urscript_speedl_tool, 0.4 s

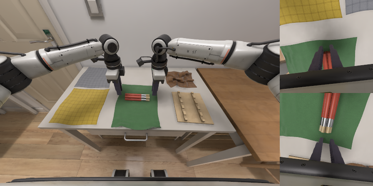R 84 400 371, 0 100 -1, 1 1 100, 22. L -119 400 374, 0 100 -1, 3 1 100, 22. Base. Head 0 48. Camera 1259, 0 74 67, 100 0 0

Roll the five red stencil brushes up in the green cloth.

speedl(in_tool([-0.002, 0.163, 0.007, 0.00, 0.00, 0.00]), a=5) # right
rq_move(210) # right
speedl(in_tool([-0.002, 0.165, 0.007, 0.00, 0.00, 0.00]), a=5) # left
rq_move(211) # left
set_base([0.000, 0.000, 0.000])
set_head([0.00, 0.00])
